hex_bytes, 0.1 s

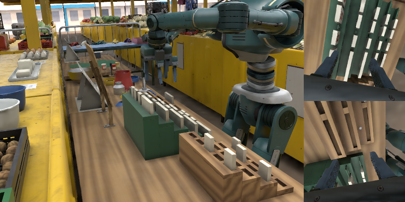R 68 334 1480, 6 98 -17, 95 0 30, 66. L 6 234 1123, -6 98 17, 95 0 30, 66. Base. Camera 516, -1 29 96, 100 5 0

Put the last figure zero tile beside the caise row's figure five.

80080080080080080065B7008787C880080080066E800800800
